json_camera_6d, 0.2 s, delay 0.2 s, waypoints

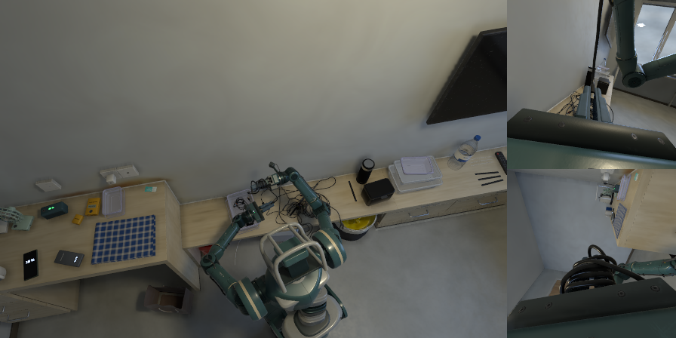R 1 90 1668, -93 30 -20, -14 22 97, 9. L 101 199 1908, 88 -46 9, 45 76 -48, 7. Base. Camera 1998, -7 -50 -86
{"right": {"position": [0.001, 0.090, 1.668], "rotation": [-0.334, -0.929, 0.161, -0.140, 0.218, 0.966], "gripper": 0.009}, "left": {"position": [0.101, 0.199, 1.908], "rotation": [-0.151, -0.461, -0.874, 0.448, 0.757, -0.476], "gripper": 0.007}, "base": [0.000, 0.000, 0.000]}

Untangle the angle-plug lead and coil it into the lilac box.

{"right": {"position": [-0.003, 0.097, 1.678], "rotation": [-0.282, -0.951, -0.128, -0.230, -0.063, 0.971], "gripper": 0.000}, "left": {"position": [0.095, 0.204, 1.912], "rotation": [-0.144, -0.468, -0.872, 0.447, 0.755, -0.479], "gripper": 0.000}, "base": [-0.001, 0.000, 0.000]}
